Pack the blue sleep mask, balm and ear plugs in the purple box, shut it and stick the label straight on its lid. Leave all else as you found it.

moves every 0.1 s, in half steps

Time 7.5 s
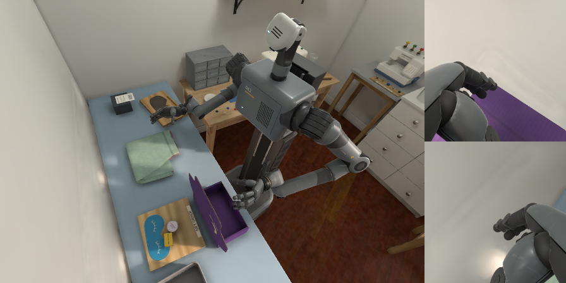C551 R446710453473496404404501526096t517487622i529606624m506607625r482607621e561693524 L533700350400505498501541591096t517513622i529394624m506393625r482393621e662682380

hold
Lm500502500
Lm500519499r501511502
Lm500544486r504542495
Li500501500m500556464r505564468
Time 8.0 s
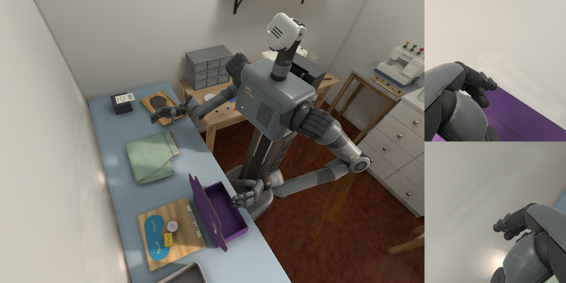C551 R446710453473496404404501526096t517487622i529606624m506607625r482607621e561693524 L533700350400505498501541591087t517513622i529394624m506425618r484420621e662682380

Lm500543457r504553450
Lm500520467r501526455
hold
Lm500502493r500501493
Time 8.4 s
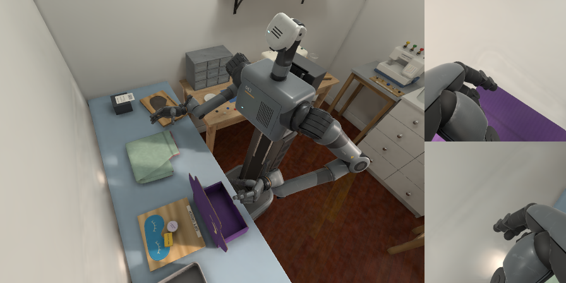C551 R446710453473496404404501526096t517487622i529606624m506607625r482607621e561693524 L533700350400505498501541591071t517513622i529395624m506456579r487460571e662682380

Lm500501496r500500495
Rm500498500 Lm500500497
Rm500481499r501490501 Lr500499497
Rm500456486r504458495
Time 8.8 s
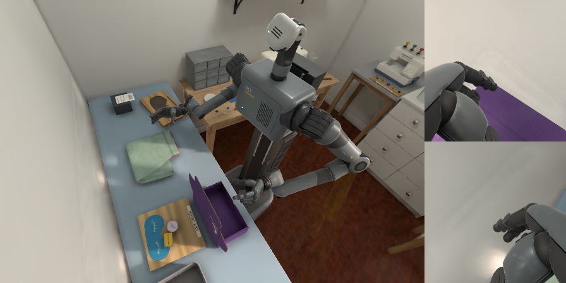C551 R446710453473496404404501526096t517487622i529606624m506602625r482605621e561693524 L533700350400505498501541591071t517513622i529395624m506456575r487460567e662682380

Ri500499500m500444464r505436468
Rm500457457r504447448
Rm500480467r501474453
Rr500496474
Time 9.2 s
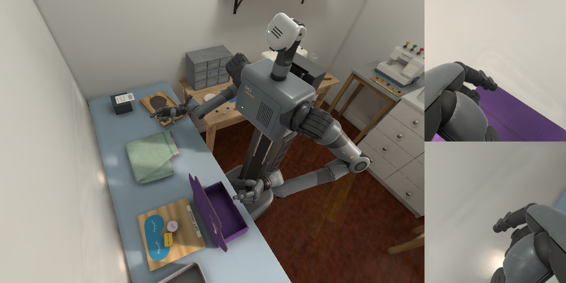C551 R446710453473496404404501526071t517487622i529605624m506545581r487540572e561693524 L533700350400505498501541591071t517513622i529395624m506456575r487460567e662682380

Rm500498493r500500492
Rm500499496r500500497
hold
L502498494503500502500
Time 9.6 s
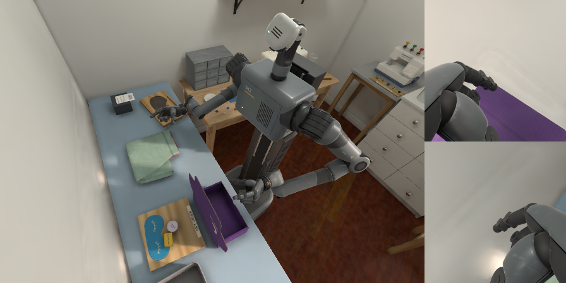C551 R446710453473496404404501526071t517487622i529605624m506543576r487540567e561693524 L533700350400505499501541591071t517513622i529395624m506456575r487460567e662682380

L504492485506498505500
L507488478510496507500
L510484470516494509500
L512480461520494513500
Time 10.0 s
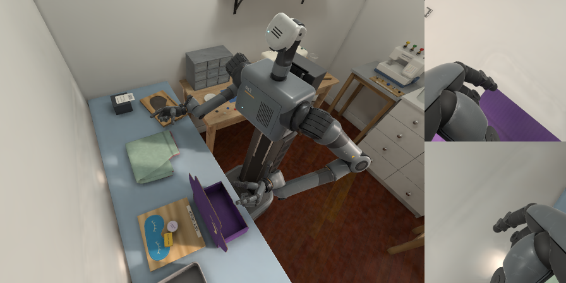C551 R445710453473496404404501526071t517487622i529605624m506543575r487540567e561693524 L535697345400500496496534594071t517513622i529395624m506456575r487460567e663682380

L515476454524492518500e503494492
L519472444529490522500e504492491
L524468438531490526500
L529464432533490530500
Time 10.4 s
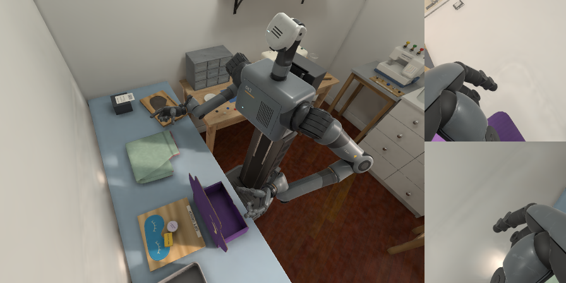C551 R445710453473496404404501526071t517487622i529605624m506543575r487540567e561692524 L540689331402483488486508599071t517513622i529395624m506456575r487460567e663680379

L534462428538488533500e506492495
L540460423541486538500e506490492
L544458418543486542500e505490494
L548456416545486546500e504490495
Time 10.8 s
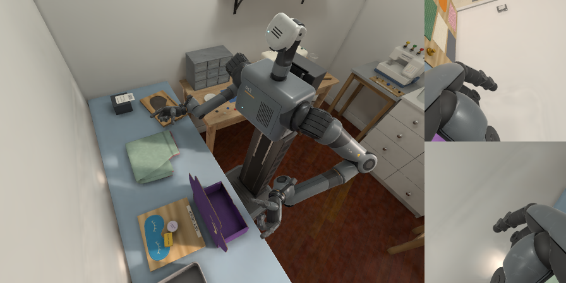C551 R445710453473496404404501526071t517487622i529605624m506543575r487540567e561693524 L549679313412462471481472594071t517513622i529395624m506456575r487460567e665677377

L552458417546486552500e505490494
L557460418547486558500e505488494
L561460418547484560500e506488492
L562464421549484564500e504488491
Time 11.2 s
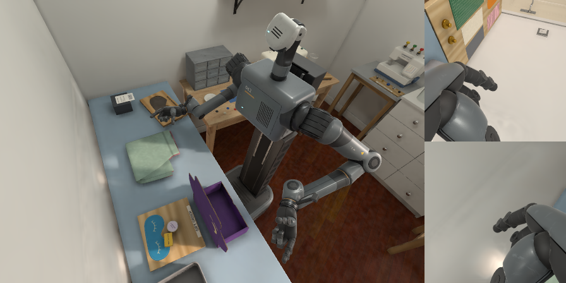C551 R446710453473496404404501526071t517487622i529605624m506543575r487540567e561693524 L563670294438443446494434575071t517513622i529395624m506456575r487460567e666674375

L561468426551484568500e506484489
L560472433552484571500e506482489
L557478440551484576500e506482489
L550482450550486577500e506480489
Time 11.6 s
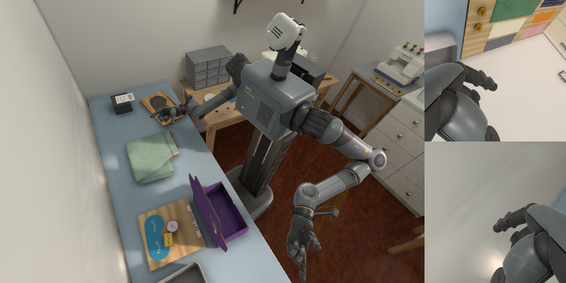C551 R446710453473496404404501526071t517487622i529605624m506543575r487540567e561693524 L577664278477446419531417546071t517513622i529395624m506456575r487460567e668670373

L541486458551486578500e507480488
L532492467553486580500e505478486
L522496477554486578500e505476486
L511498488556486579500e504478488
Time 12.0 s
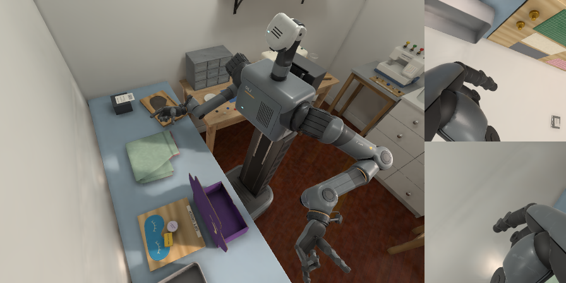C551 R446710453473496404404501526071t517487622i529605624m506543575r487540567e561693524 L584664271509480402574436520071t517513622i529395624m506456575r487460567e669665370

L501502498557484578500e504480488
L496506505558484573500e504476488
L497512508558482569500e504478491
L504518505560478563500e503480492
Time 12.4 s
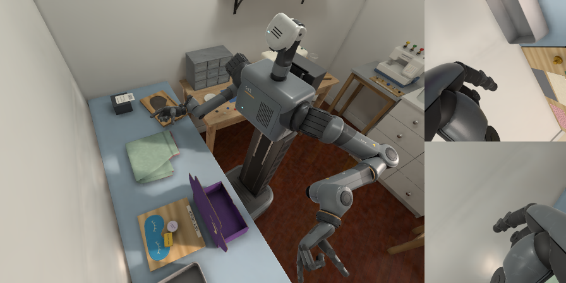C551 R445710453473495404404501526071t517487622i529605624m506543575r487540567e561693524 L584667273519532407597478512071t517513622i529395624m506456575r487460567e670660368

L514524501559472554500e502484491
L525530496561468548500e502484491
L527528498561468546500e502488494
L522522504559470544500e502488497
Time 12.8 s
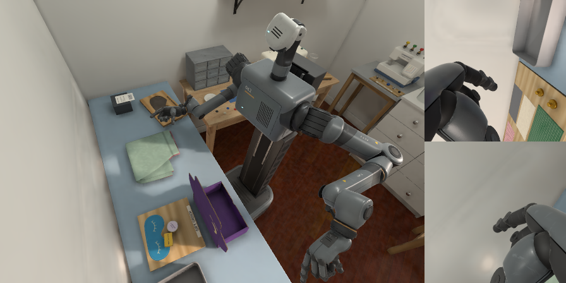C551 R445710453473496404404501526071t517487622i529605624m506543575r487540567e561693524 L589675273517576437595505531071t517513622i529395624m506456575r487460567e670657367

L515514514558470543500e501490496
L507504520557472540500e502490497
L502494524556476539500e501490496
L495486526551480538500e499490494
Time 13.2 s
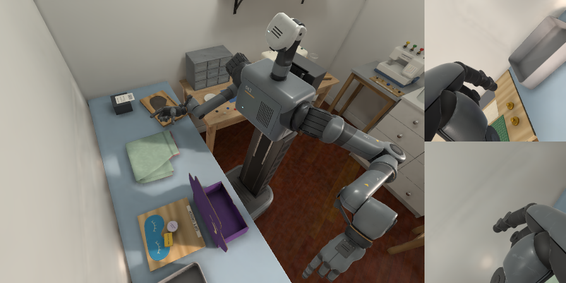C551 R445710453473496404404501526071t517487622i529605624m506543575r487540567e561693524 L590676279497597477583515553071t517513622i529395624m506456575r487460567e670655366

L488478529550482537500e501490496
L486470532549484534500e501490496
L485462534548486533500e499490494
L483456532543490532500e501494498
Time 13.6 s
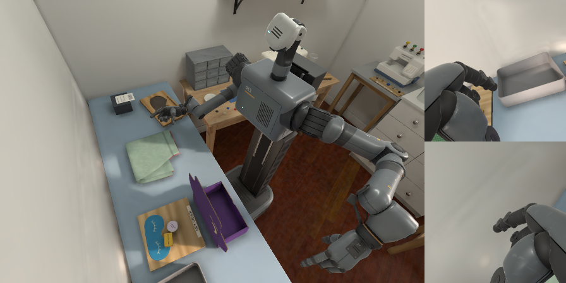C551 R446710453473496404404501526071t517487622i529605624m506543575r487540567e561693524 L586669288472595512572513568071t517513622i529395624m506456575r487460567e671653365

L483454532540492530500e501492498
L486454532540494527500e501492498
L487452530536498525500e501494498
L490452527532500521500e501494498
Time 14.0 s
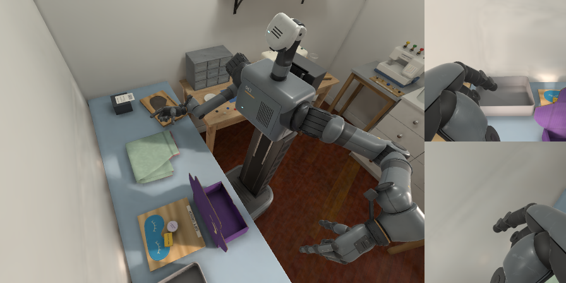C551 R446710453473496404404501526071t517487622i529605624m506543575r487540567e561693524 L582658296454581536568507573071t517513622i529395624m506456575r487460567e671651365

L491454526527500520500e498498496
L492458524524500518500e502496501
L493462522521502516500e500492497
L496466519519502512500
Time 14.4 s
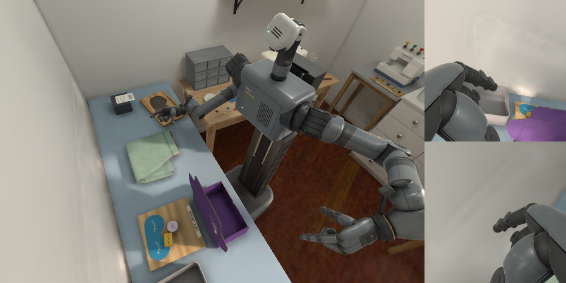C551 R446710453473495404404501526071t517487622i529605624m506543575r487540567e561693524 L580648301445567549568502573071t517513622i529395624m506456575r487460567e671650364

L496472515516502509500
L497478510511502508500
L500486507508502506500e502494501
L500492503e502494501
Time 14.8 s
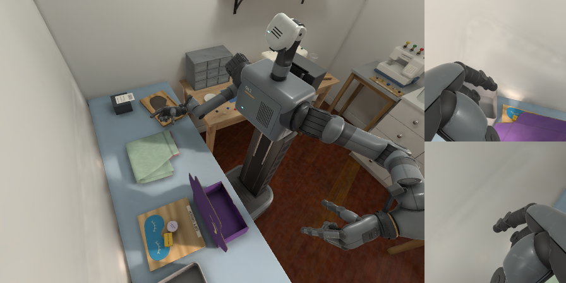C551 R446710453473496404404501526071t517487622i529605624m506543575r487540567e561693524 L580644304442560555569500572071t517513622i529395624m506456575r487460567e671650364

hold
hold
L500502500
R497500500
R489496504504500498500
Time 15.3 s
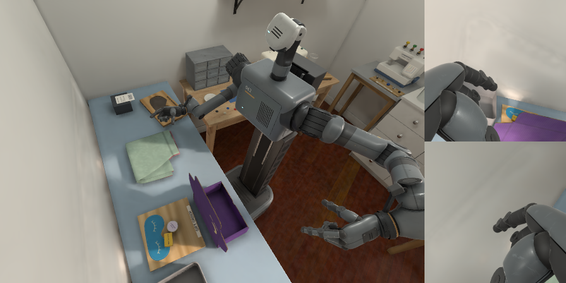C551 R445710453473496404404501526071t517487622i529605624m506543575r487540567e561693524 L580644304442560555569500572071t517513622i529395624m506456575r487460567e671650364

R473492510511500496500
R456486515518498493500
R442478517523498490500
R432466517530500487500
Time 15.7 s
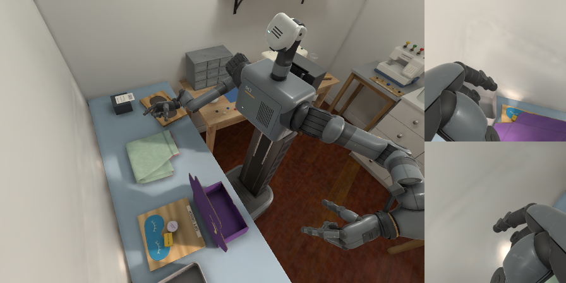C551 R434706457475512404403504526071t517487622i529605624m506543575r487540567e552690531 L580644304442560555569500572071t517513622i529395624m506456575r487460567e671650364

R426452515534502488500e420460547
R428440509536502489500e415454544
R436430502534502491500e412448537 L500500500
R446422495533504492500e416444529
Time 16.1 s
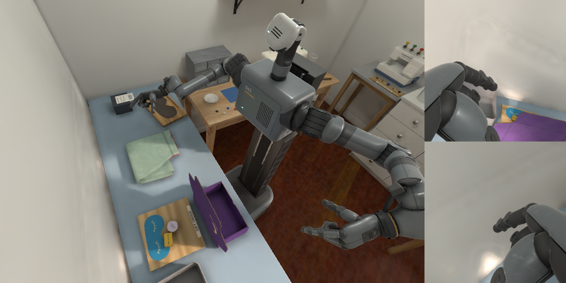C551 R419693458476538411404505528071t517487622i529605624m506543575r487540567e533679541 L580643304442560555569500572071t517513622i529395624m506456575r487460567e671650364

R456420489532504494500e420440520
R470426487531504496500e430444513
R480436487527504498500e444450508
R490450487520504500500
